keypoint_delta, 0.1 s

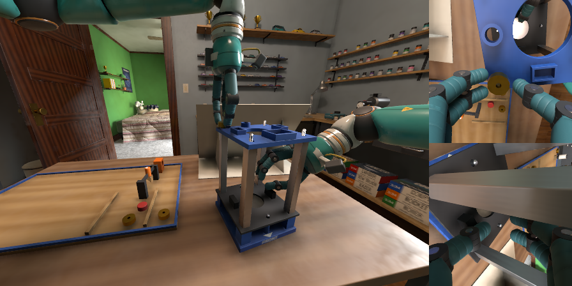R 127 186 307, -81 58 4, -58 -81 3, 22, tips 0 -20 145, 12 19 146, -12 19 146. L 23 42 319, 0 100 0, 17 0 -99, 28, tips 0 23 145, 12 -22 146, -12 -22 146. Base. Head 19 17. Camera 284, 0 30 96, 100 0 0

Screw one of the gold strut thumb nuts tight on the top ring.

R500504500505506499496494500t500492502i500500500m500500500 L501500502522500509477500489t500500500i500500500m500500500 B500500500
